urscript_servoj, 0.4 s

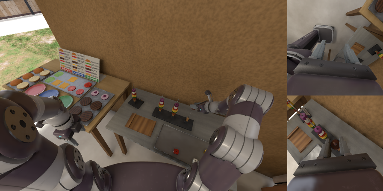R joints 36 33 30 87 84 38 45, 535 -360 253, 63 30 -71, 43 -90 0, 29. L joints 34 2 -14 148 0 44 -129, 245 310 382, 0 0 -100, 100 -9 0, 60. Torso joints 832. Base. Camera 21 0 908, 68 1 -73, 1 -100 0
servoj([0.6212, 0.5761, 0.5236, 1.5168, 1.4708, 0.6674, 0.7828]) # right
rq_move(176) # right
servoj([0.5855, 0.0383, -0.2403, 2.5753, 0.0004, 0.7713, -2.2490]) # left
rq_move(92) # left
set_torso([0.832])
set_base([0.000, 0.000, 0.0000])

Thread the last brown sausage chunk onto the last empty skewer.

servoj([0.6204, 0.7899, 0.6357, 1.3281, 1.6539, 0.6630, 0.5542]) # right
rq_move(188) # right
servoj([0.5851, 0.0386, -0.2402, 2.5753, -0.0003, 0.7712, -2.2481]) # left
set_base([0.000, 0.000, 0.0004])
